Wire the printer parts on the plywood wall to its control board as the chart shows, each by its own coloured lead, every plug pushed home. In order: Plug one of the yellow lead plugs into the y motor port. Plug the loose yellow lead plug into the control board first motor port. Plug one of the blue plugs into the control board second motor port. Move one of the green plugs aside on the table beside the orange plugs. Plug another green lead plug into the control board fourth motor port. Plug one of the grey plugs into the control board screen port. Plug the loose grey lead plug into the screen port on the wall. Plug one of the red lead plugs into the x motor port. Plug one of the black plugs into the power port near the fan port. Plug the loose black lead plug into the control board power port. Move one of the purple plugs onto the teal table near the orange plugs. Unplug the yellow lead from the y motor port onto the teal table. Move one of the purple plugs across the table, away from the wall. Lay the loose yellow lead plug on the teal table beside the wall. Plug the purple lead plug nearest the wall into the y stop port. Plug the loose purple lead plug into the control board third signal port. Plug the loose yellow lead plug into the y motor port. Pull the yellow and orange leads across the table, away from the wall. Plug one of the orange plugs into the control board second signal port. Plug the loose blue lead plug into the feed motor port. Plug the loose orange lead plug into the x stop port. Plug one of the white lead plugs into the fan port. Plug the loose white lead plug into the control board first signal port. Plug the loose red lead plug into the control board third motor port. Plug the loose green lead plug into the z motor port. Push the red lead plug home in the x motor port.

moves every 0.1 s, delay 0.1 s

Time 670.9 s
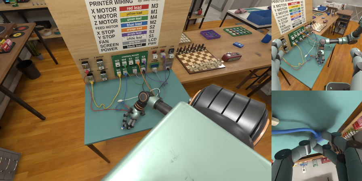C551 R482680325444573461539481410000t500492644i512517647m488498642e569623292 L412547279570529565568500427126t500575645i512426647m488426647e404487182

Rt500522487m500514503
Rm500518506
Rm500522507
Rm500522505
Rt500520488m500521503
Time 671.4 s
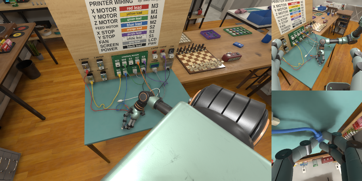C551 R482680325444573461539481410005t500494643i512517647m488515648e569623292 L412547279570529565568500427126t500575645i512426647m488426647e404487182

Rm500517500
Rm500517499
Rm500516498
hold
hold
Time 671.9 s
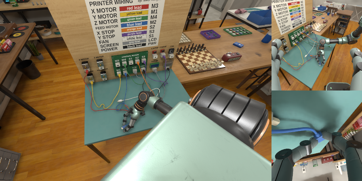C551 R482680325444573461539481410020t500494643i512517647m488545649e569623292 L412547279570529565568500427126t500575645i512426647m488426647e404487182

hold
R492487499496504498500
R482474500492508496500
R470463502490512495500
R463461503489516495500
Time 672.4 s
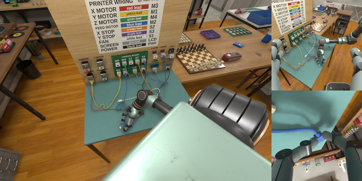C551 R479675325444572460533475409022t500494643i512518647m488549649e567624293 L412547279570529565568500427126t500575645i512426647m488426647e404487182

R457462508490521496500
R455468514492524498500
R457475524494528498500
R462482533496531497500
R471490543498533496500
